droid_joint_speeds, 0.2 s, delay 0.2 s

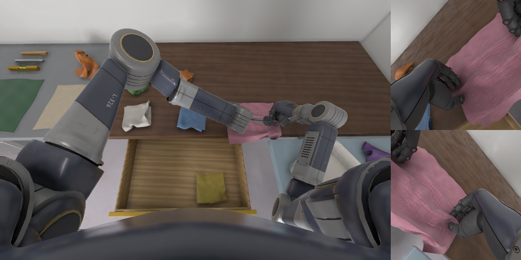R joints 73 15 -47 101 33 -80 -35, 444 -338 815, 0 -1 -100, 97 25 -1, 10, tips 14 31 125, 21 55 126, 4 57 125, -12 57 122, -28 60 109. L joints -19 86 -122 76 51 -63 109, 440 -153 815, 0 0 -100, -99 14 -1, 21, tips 15 -25 125, 21 -61 126, 4 -61 125, -12 -58 122, -28 -60 109. Torso joints 572. Base. Head 0 63. Camera 94 -1 1413, 45 0 -89, 0 -100 0

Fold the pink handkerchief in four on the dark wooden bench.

[0.00, 0.00, 0.00, -0.01, 0.00, 0.00, 0.00, 1.00, 0.001, 0.015, -0.004, 0.000, -0.006, -0.002, 0.000, -0.016, 0.001, 0.000, -0.017, 0.001, 0.002, -0.019, 0.000, 0.00, 0.00, 0.00, -0.01, 0.01, 0.00, -0.01, 0.96, 0.004, -0.017, -0.001, 0.000, 0.018, -0.002, 0.000, 0.016, 0.000, 0.000, 0.021, 0.000, 0.000, 0.018, 0.000, 0.000, 0.000, 0.000, 0.00, 0.00, 0.00]
